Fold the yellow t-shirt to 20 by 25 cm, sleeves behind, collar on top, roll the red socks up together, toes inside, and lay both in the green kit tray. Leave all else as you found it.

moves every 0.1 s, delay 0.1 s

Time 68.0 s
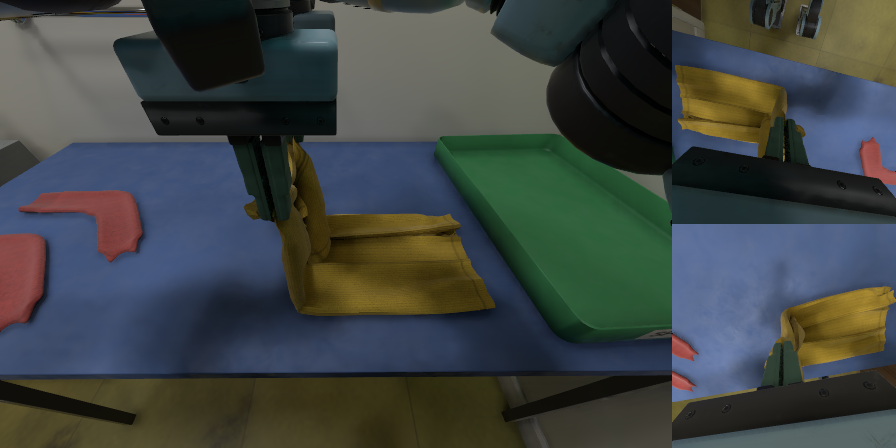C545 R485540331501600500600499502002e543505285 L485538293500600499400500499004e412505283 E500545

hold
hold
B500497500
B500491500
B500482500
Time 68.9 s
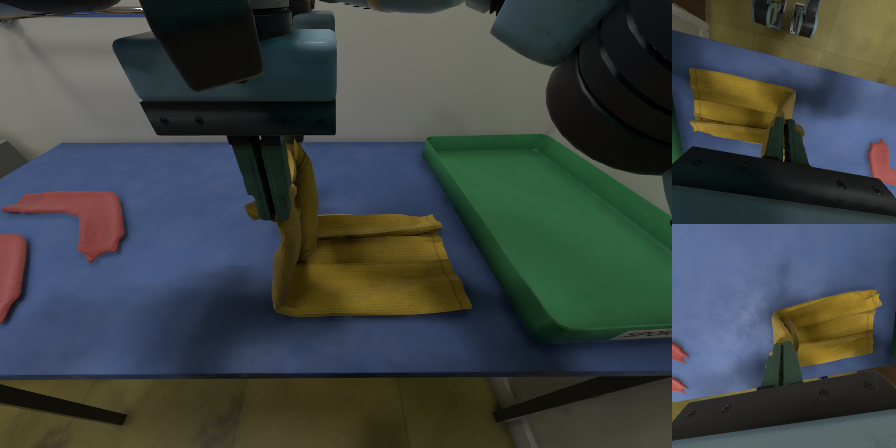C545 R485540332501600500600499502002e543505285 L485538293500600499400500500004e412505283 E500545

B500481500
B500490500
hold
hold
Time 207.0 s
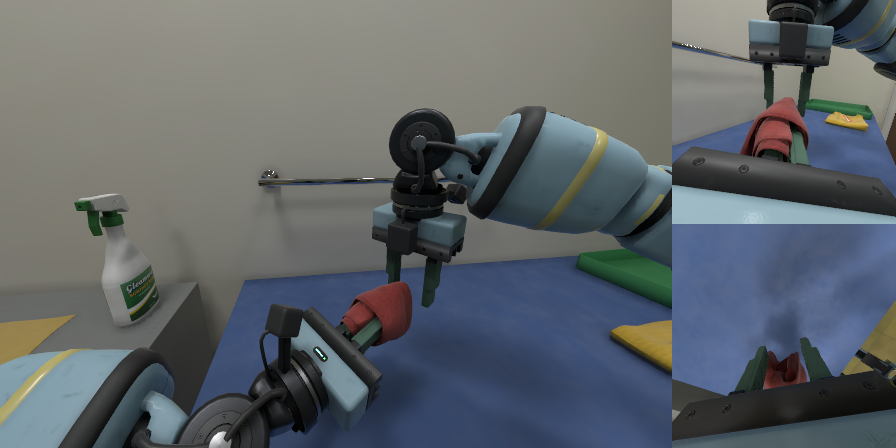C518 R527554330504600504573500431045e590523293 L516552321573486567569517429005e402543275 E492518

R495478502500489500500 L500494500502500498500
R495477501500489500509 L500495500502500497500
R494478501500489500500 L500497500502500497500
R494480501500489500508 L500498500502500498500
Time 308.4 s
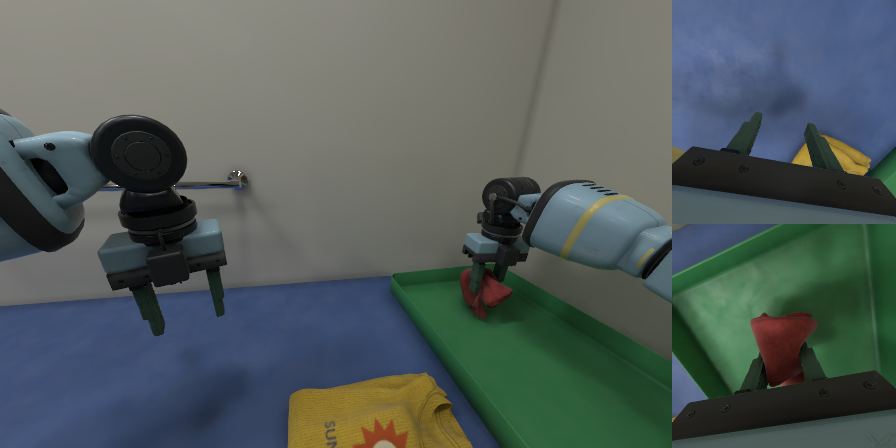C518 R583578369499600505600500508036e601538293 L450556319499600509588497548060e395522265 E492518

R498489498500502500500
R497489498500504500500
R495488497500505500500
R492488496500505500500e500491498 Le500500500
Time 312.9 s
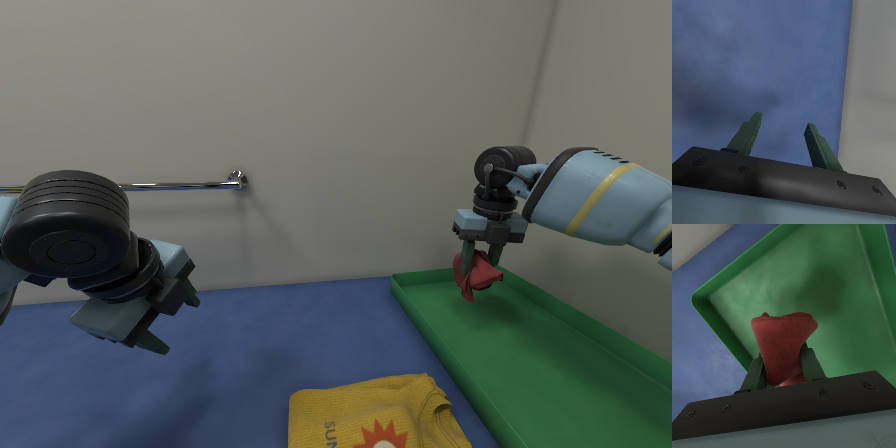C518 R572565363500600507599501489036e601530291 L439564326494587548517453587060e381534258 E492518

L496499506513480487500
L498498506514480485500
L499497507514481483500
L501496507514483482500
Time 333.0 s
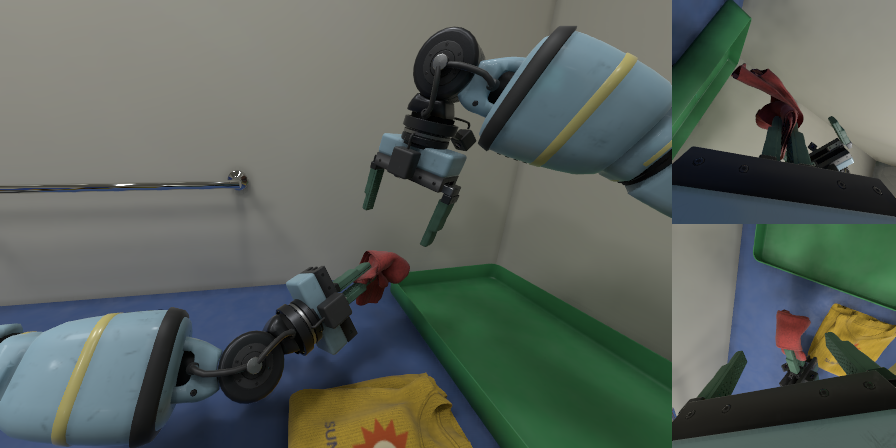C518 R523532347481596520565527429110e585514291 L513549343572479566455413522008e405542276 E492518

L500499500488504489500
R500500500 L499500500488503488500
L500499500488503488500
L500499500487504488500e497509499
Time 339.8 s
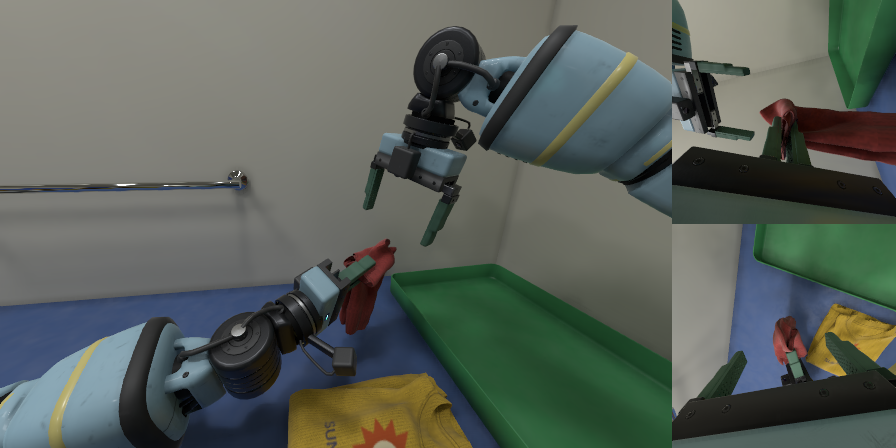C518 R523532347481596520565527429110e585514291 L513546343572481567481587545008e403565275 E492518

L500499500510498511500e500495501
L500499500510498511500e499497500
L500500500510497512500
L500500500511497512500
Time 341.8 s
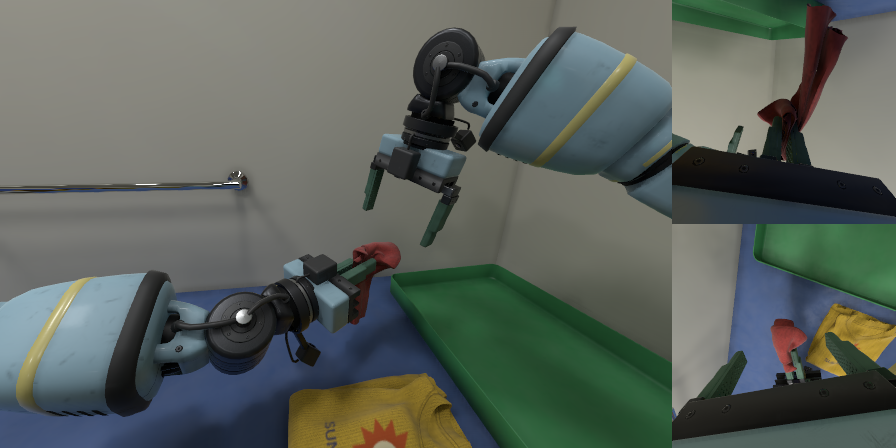C518 R523533347482596520565527429110e585514291 L513545343573494568432486572008e403535274 E492518

L500499500512499512500e505484498
L500499500513499512500
L500500500513499512500
L500499500513499512500
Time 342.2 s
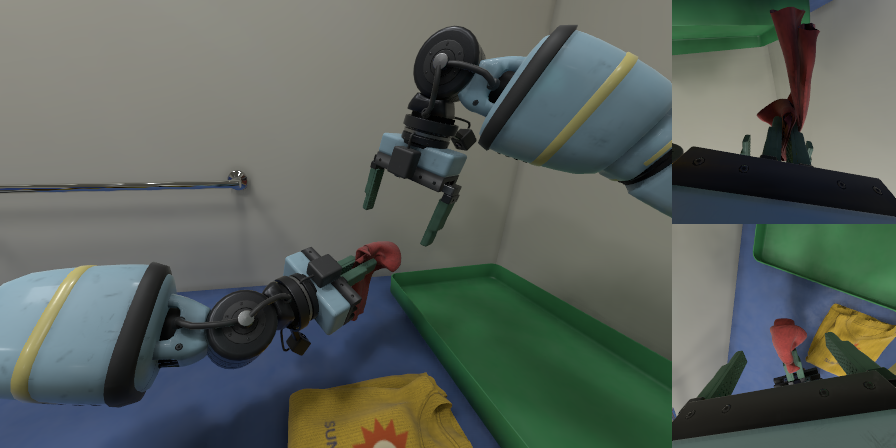C518 R523532346481596520565527429110e585514291 L513545343573494568436461566008e405529273 E492518

L500499500513499512500e507485498
L500500500513499512500
L500499500513499512500
L500500500512499511500
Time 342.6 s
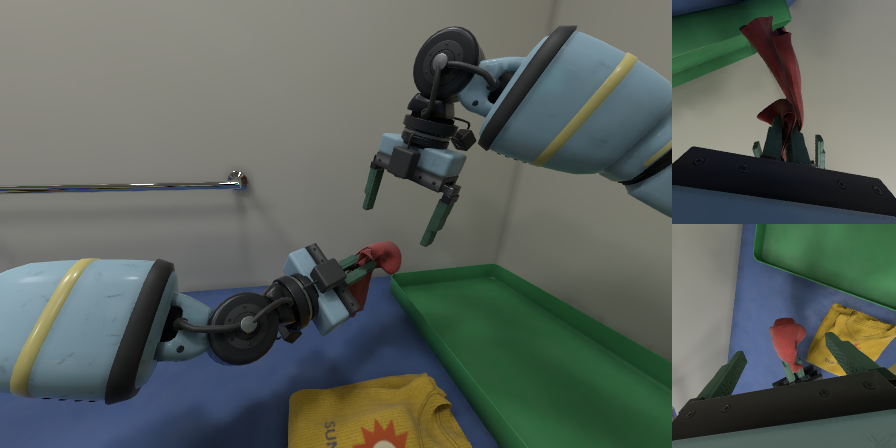C518 R523532347481596520565527429110e585514291 L513545343573495568444439556008e407524273 E492518

L500500500512499511500
L500500500513499512500e501499500
L500499500513499512500
L499500501512499511500e498502500
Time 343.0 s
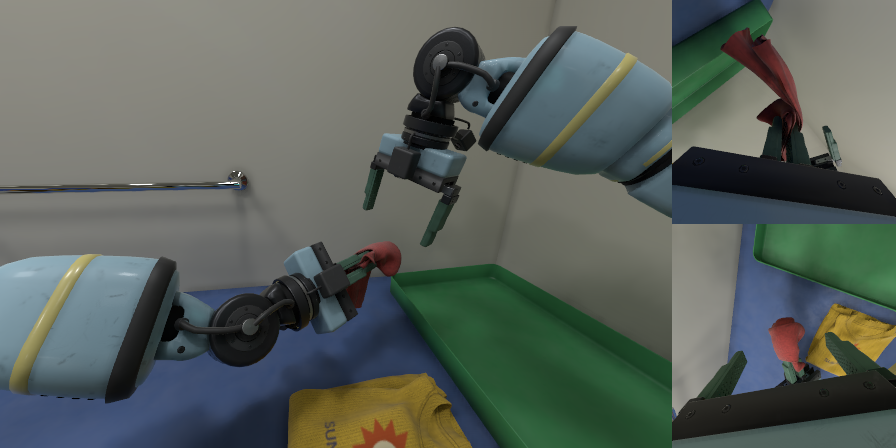C518 R523533347481596520565527429110e585514291 L513545343573495568456421542008e408521272 E492518

L500499500512499511500e497503500
L500500500512499511500
L500499500512499511500
L500499500512499511500e500500500
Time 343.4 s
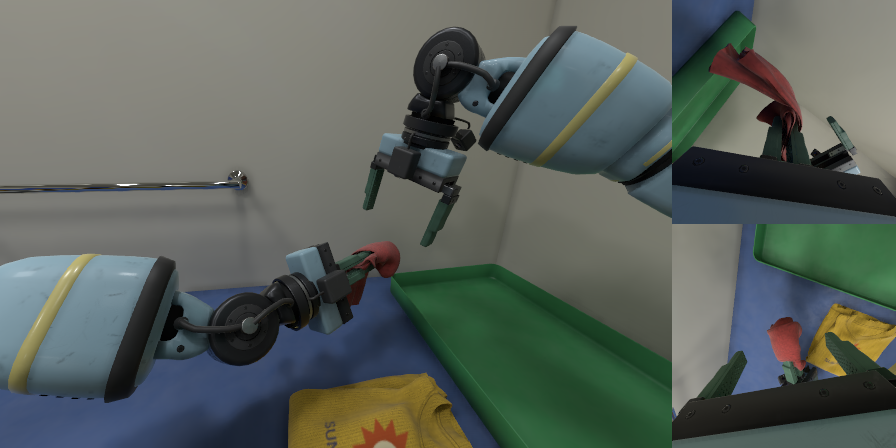C518 R523532347482596520565527429110e585514291 L513544343573494568469409526008e408521272 E492518

L500500500511500511500
L500501500511500510500e498502500
L500499500512499510500e499501500
L500500500511499510500
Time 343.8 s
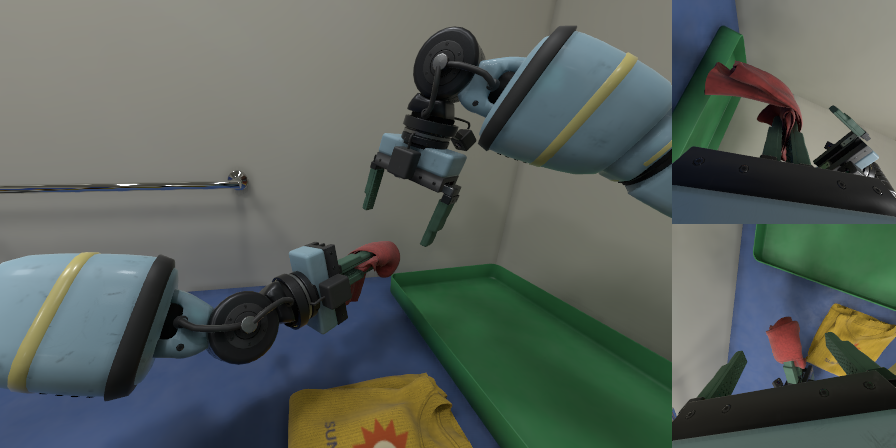C518 R523532347482596520565527429110e585514291 L513544343574495567484402510008e408521272 E492518

L500499500511499510500e501499500
L500500500511499510500
L500500500510500509500
L500500500506500506500
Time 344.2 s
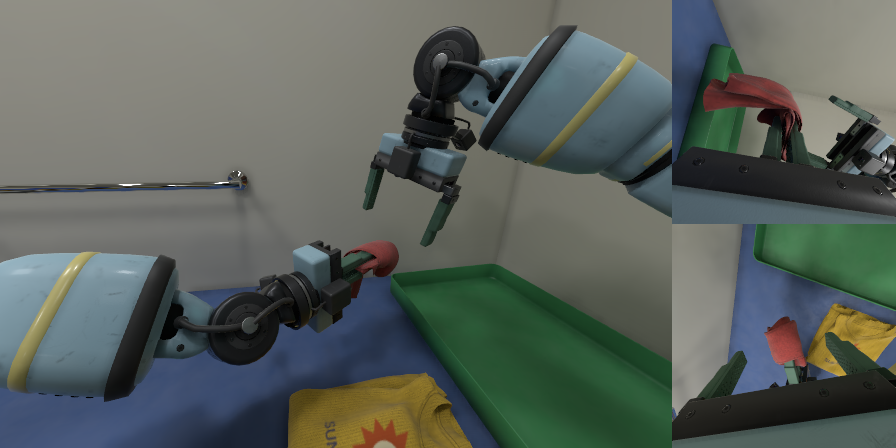C518 R523532347481596520565527429110e585514291 L513544343573495568499400493008e409520272 E492518

L500500500
hold
hold
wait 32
L500500500504500503500e496506501
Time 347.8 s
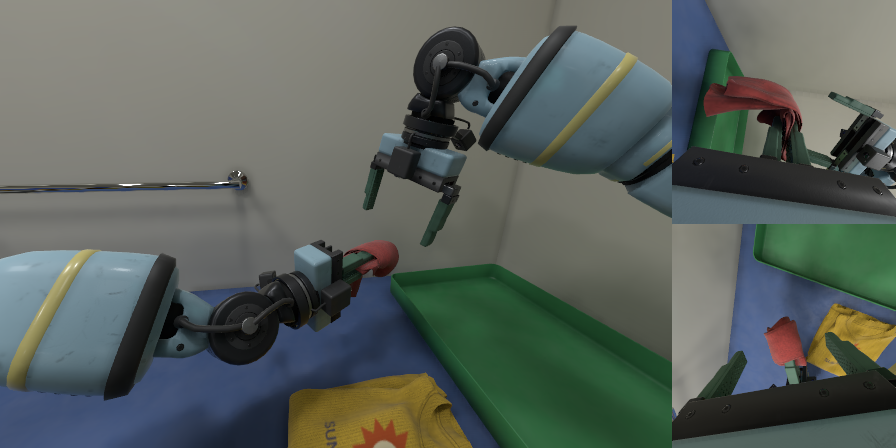C518 R523532347481596520565527429110e585514291 L513544343573495568502400490008e409519272 E492518

R499501500 L500501500507500506500e497508502
R499501500499500499500 L500501500509499508500
R499501500 L500501500509499509500e500500500
R499501500499500499500 L500501500510499510500
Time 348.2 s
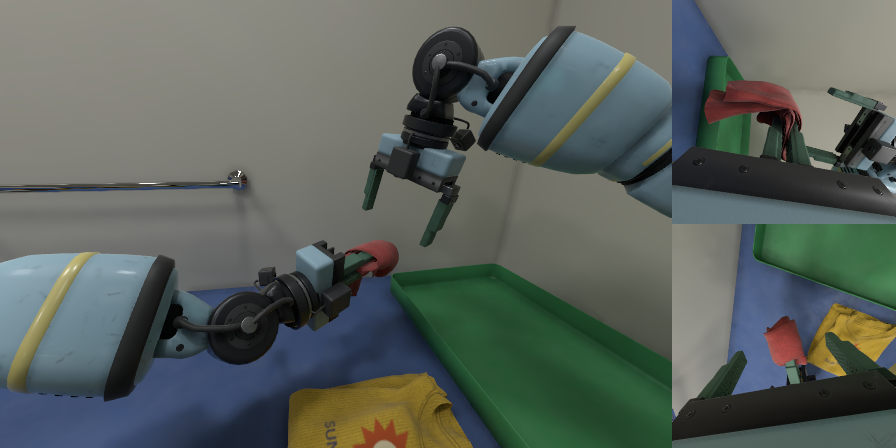C518 R523532346482596520565527429110e585514291 L513544343573495568509402482008e409520272 E492518

R498502500499500499500 L500502500511499510500e499500500
R498502501498500498500 L500502500511500511500
R498502501498500498500 L500502500511500511500e499501500
R497503500498500498500 L500502500512499511500e500503501
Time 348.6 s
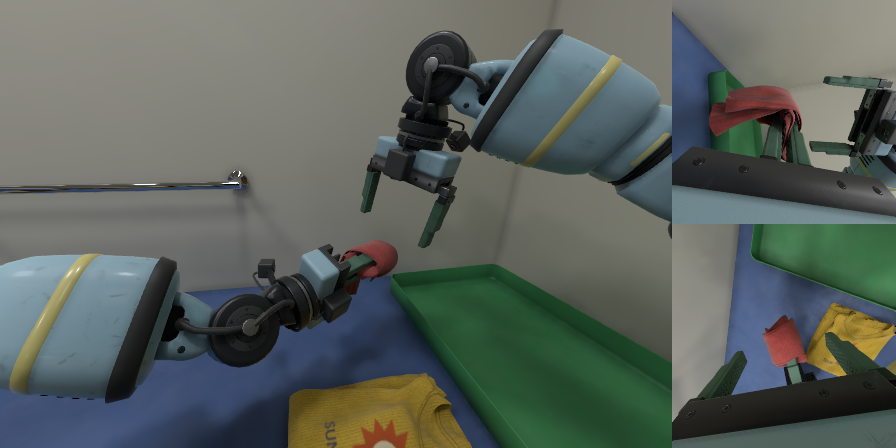C518 R522534347484597518566524429110e583514291 L513545343573495568524408468008e409520272 E492518

R498502500498500498500 L500502500513499512500e500503501
R498502500498500498500 L500501500513500512500e499501500
R498502500498500498500 L500501500513500512500e499501500
R497503501498500498500 L500502500513499513500e500502501
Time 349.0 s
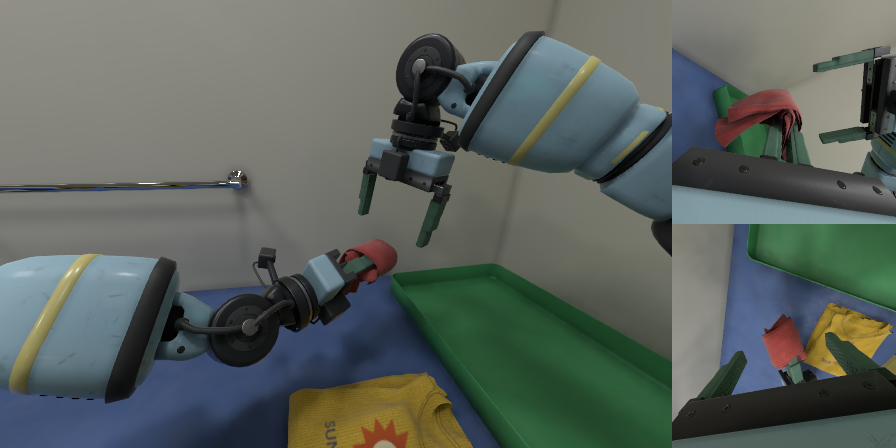C518 R521534347487598515566520428110e579514292 L513546343574496567539421453008e409521272 E492518

R497503501498500498500 L500502500513499513500
R497503500498500498500 L500502500513499513500e500500500
R498503500497500498500 L500502500514500513500
R498502501497500498500 L500502500513500512500
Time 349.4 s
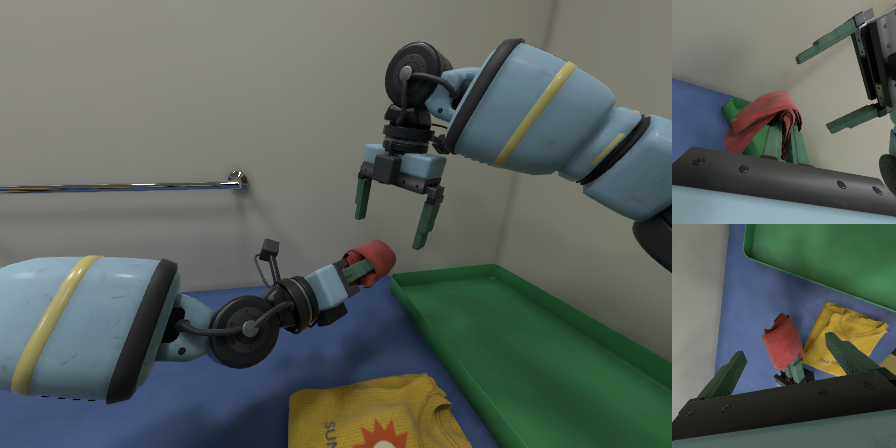C518 R520536347490599512567515427110e576514292 L513547343573497568553441440007e409521272 E492518

R497502501498500498500 L500501500513499512500e503497500
R497502500498500498500 L500502499513499512500e500500500
R498502500498500498500 L500503500513500512500e499503501
R498503500498500498500 L500502500512500512500e499501500
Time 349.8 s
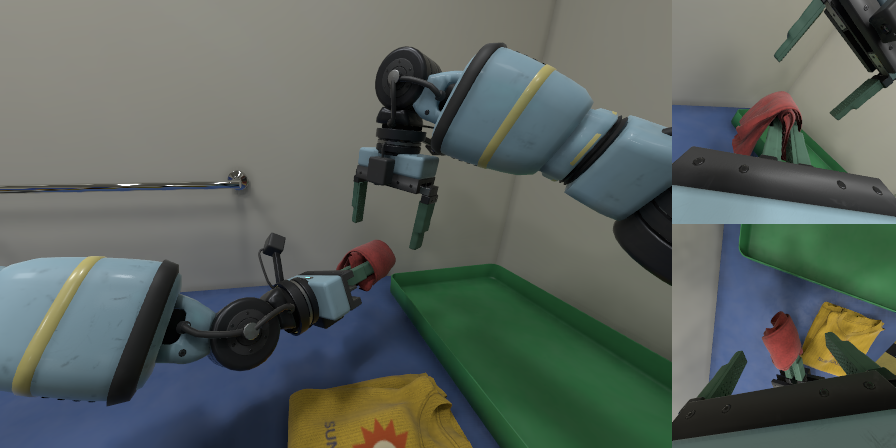C518 R519536347493599508567511427110e572514293 L513547343573497568562464431007e409520272 E492518

R498502501498500498500 L500501500512500511500e499501500
R498502501 L500501500512500511500e499501500
R498501500499500498500 L500502500511500510500
R499502500 L500502500510499510500e501499500
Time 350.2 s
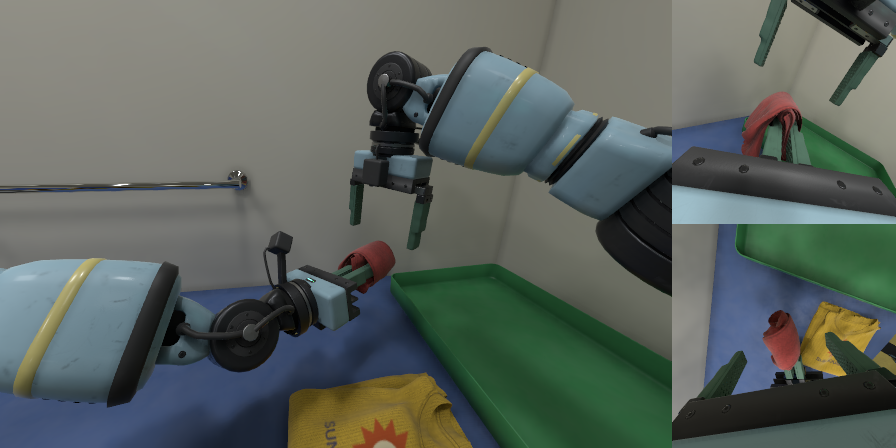C518 R518537347495600505568507427110e569514293 L513548343574498567567488427007e409521272 E492518

R499501500499500499500 L500501500509499509500
R499501500 L500501500508500508500e500500500
R499501500499500499500 L500501500508500507500e499503501
L500501500505500505500
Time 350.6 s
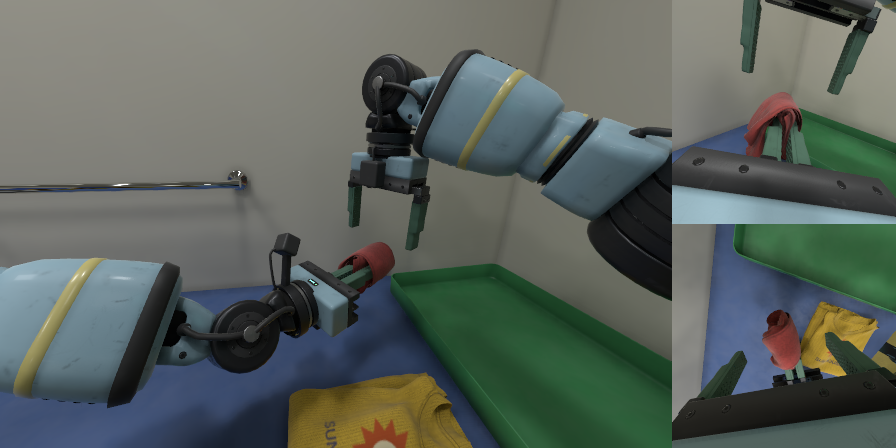C518 R518538347497600504568505427110e567514293 L513549343574498568568507427007e409521272 E492518

hold
hold
R500500500
hold
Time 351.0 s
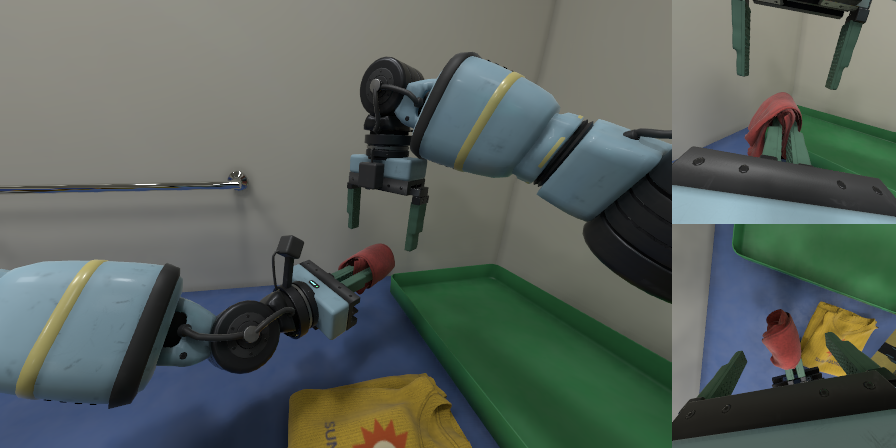C518 R517538347498600503568504427110e566514293 L513549343574498568567512427007e409521273 E492518

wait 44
R499502500
R497504501
R496507502
R495508501
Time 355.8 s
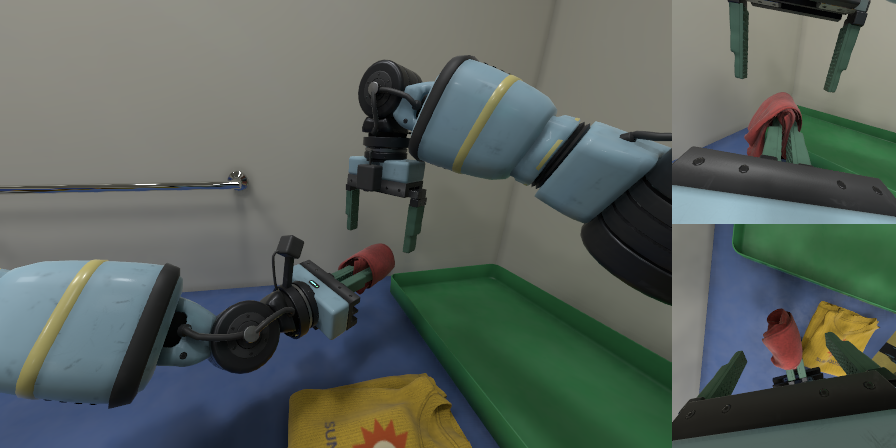C518 R517539348498600503568504427110e566514294 L513549343574498568567512427007e409521273 E492518

R495510501
R495511501
R496512501
R497512501
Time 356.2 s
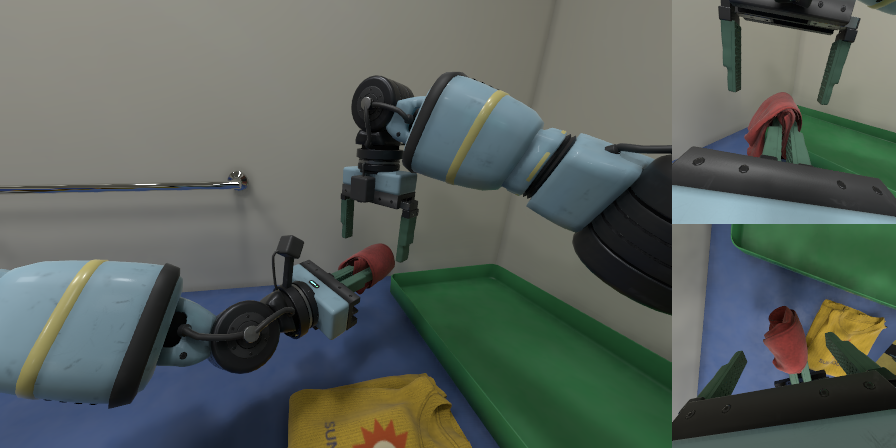C518 R514544348498600503568504427110e566516295 L513549343574498568567512427007e409521273 E492518

R498513501
R499513500
R500513500
R500512500
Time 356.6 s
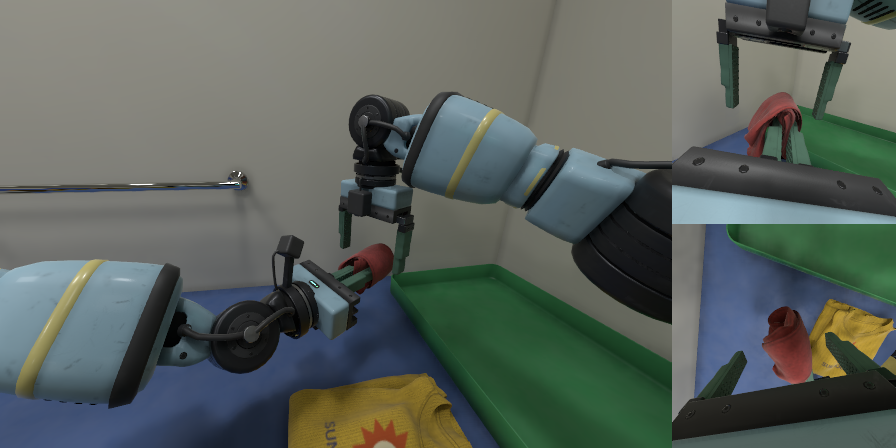C518 R514549348498600503568504427110e567519296 L513549343574499568567512427007e409521272 E492518

R500512500
R500511500
R500510500
R500509500
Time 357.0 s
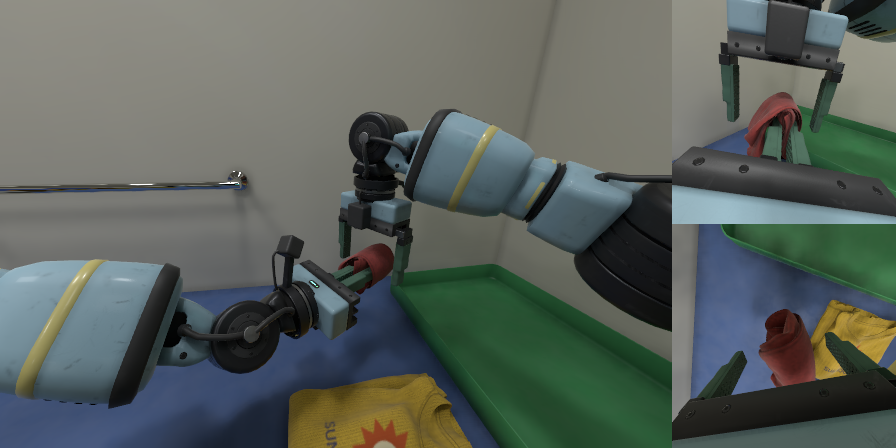C518 R514554348498600503568504427110e569521297 L513549343574498568567512427007e409521273 E492518

R500507500
R500505500
R500503500
hold
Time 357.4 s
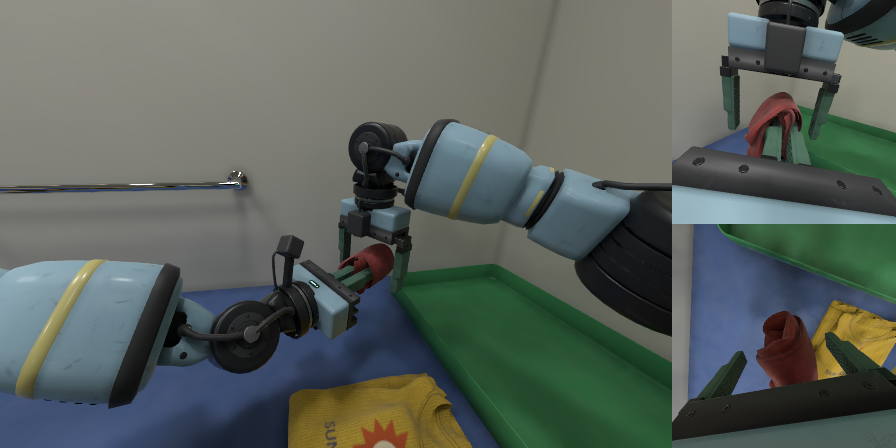C518 R514557348498600503568504427110e570523297 L513549343574498568567512427007e409521273 E492518

hold
R500500500500500500495
hold
R501500500500500500495
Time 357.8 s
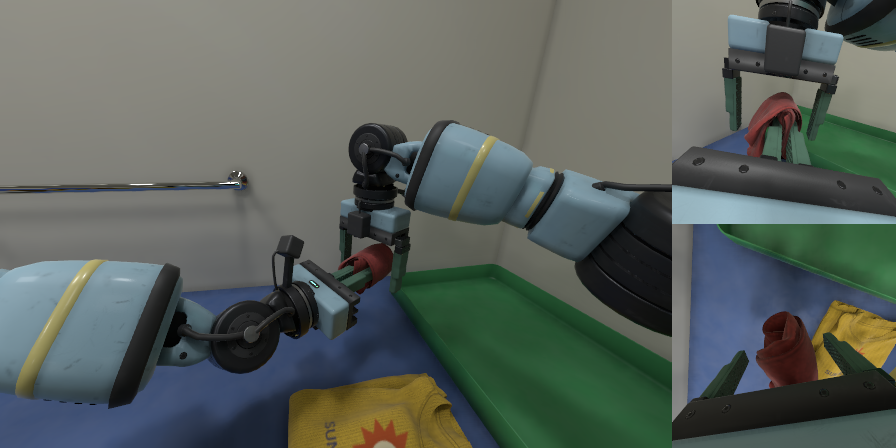C518 R514557348498600503568504427105e570523297 L513549343574498568567512427007e409521273 E492518

hold
R500500499500500500495
hold
R500499500500500501495
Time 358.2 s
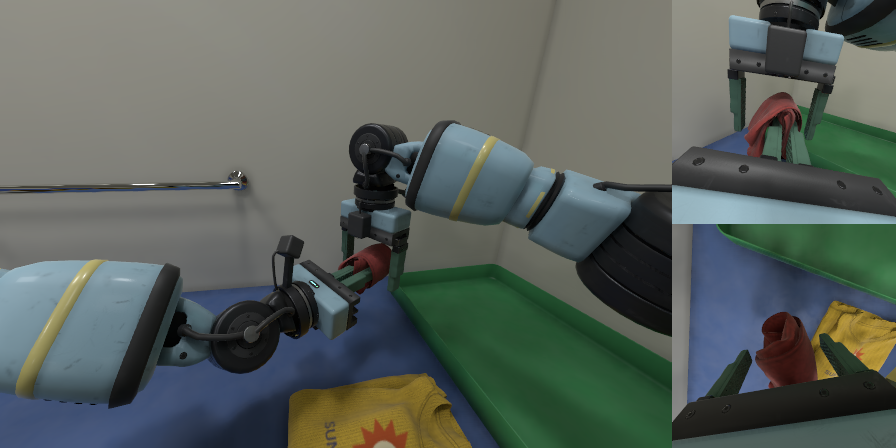C518 R514558348498600503568504427095e571523297 L513549343574498568567512427007e409521273 E492518

R501499500
R501500499500500500495
R501501498
R502500498500500500495
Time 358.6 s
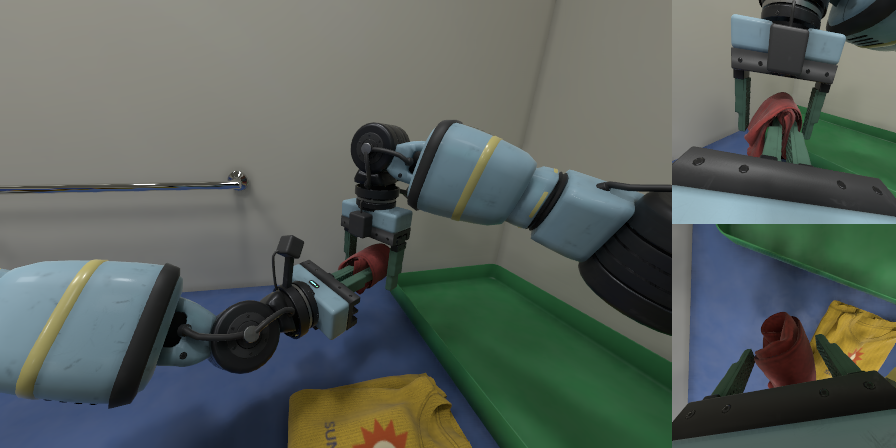C518 R514557348497600503568504427085e571523297 L513549343574498568567512427007e409521273 E492518

R502500498
R502500498499500500495
R502500497
R502500498500500500495
